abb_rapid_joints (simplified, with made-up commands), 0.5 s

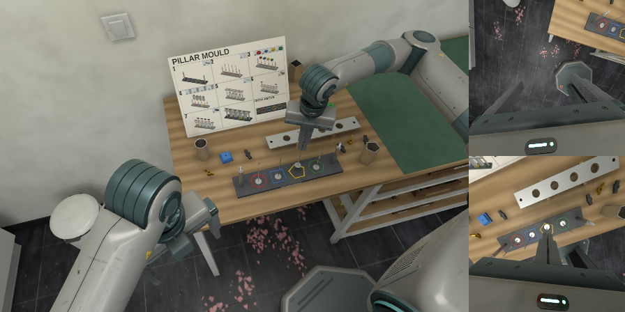R joints 87 31 -80 117 -89 99 -41, 516 -107 150, 0 -1 -100, -80 -60 0, 1. L joints 112 68 -76 127 -61 112 -115, 402 360 329, 0 0 -100, 0 -100 0, 128. Torso joints 708. Base. Camera 206 358 897, 46 -31 -83, -61 -79 -5
T_ROB_R: MoveAbsJ [87.2,31.4,-80.3,117.2,-88.8,98.8,-41.3], v10, fine, tool0;
T_ROB_R: g_MoveTo 1.5;
T_ROB_L: MoveAbsJ [112.1,68.0,-76.1,126.6,-61.3,111.5,-114.8], v10, fine, tool0;
T_ROB_L: g_MoveTo 128.0;
Set_torso [708.4];
Set_base [0.0,0.0,0.0];

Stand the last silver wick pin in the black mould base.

T_ROB_R: MoveAbsJ [86.6,30.4,-80.5,118.4,-88.9,98.4,-38.8], v40, fine, tool0;
T_ROB_R: g_MoveTo 0.0;
Set_base [0.0,0.1,0.0];
